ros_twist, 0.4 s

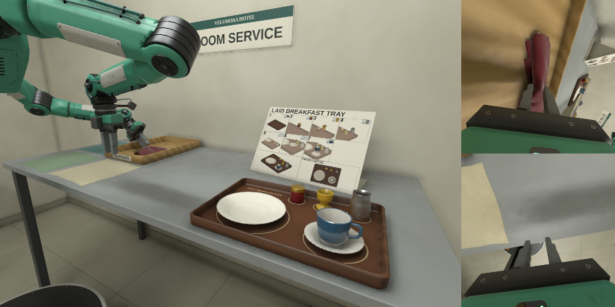R 290 -245 141, 0 -1 -100, -1 -100 1, 30. L 663 28 57, 0 -75 -66, 0 -66 75, 22. Base. Camera -182 -993 335, 83 49 -25, 51 -86 0

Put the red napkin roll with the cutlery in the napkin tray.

right_twist: {linear: {x: 0.000, y: 0.000, z: 0.000}, angular: {x: 0.00, y: 0.00, z: 0.00}}
right_gripper: {position: 0.030}
left_twist: {linear: {x: -0.013, y: 0.019, z: 0.041}, angular: {x: 0.30, y: 0.00, z: 0.00}}
left_gripper: {position: 0.023}
cmd_vel: {linear: {x: 0.000, y: 0.000}, angular: {z: 0.000}}
